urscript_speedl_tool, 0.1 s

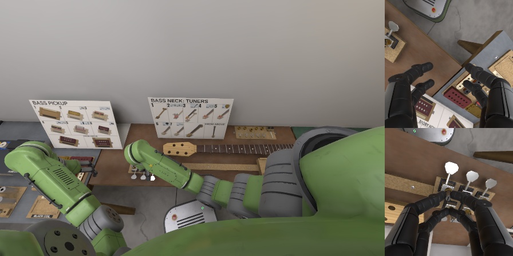R -219 720 232, -11 99 13, -95 -6 -31, 4, tips 18 -11 145, 18 10 145, -18 5 146, -18 -5 146. L -492 655 156, 0 100 0, -78 0 -63, 57, tips 18 37 146, 18 -37 146, -18 -36 146, -18 37 146. Base. Head -16 57. Camera 788, 0 84 54, 100 0 0

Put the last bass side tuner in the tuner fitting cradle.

speedl(in_tool([0.012, -0.003, 0.004, 0.07, 0.12, 0.00]), a=5) # right
rq_move(255) # right
set_thumb([0.000, 0.000, 0.000]) # right
set_index([0.000, 0.000, 0.000]) # right
set_middle([0.000, 0.000, 0.000]) # right
set_ring([0.000, 0.000, 0.000]) # right
speedl(in_tool([0.000, 0.000, 0.000, 0.00, 0.00, 0.00]), a=5) # left
rq_move(138) # left
set_thumb([0.000, 0.000, 0.000]) # left
set_index([0.000, 0.000, 0.000]) # left
set_middle([0.000, 0.000, 0.000]) # left
set_ring([0.000, 0.000, 0.000]) # left
set_base([0.000, 0.000, 0.00])
set_head([0.00, 0.00])
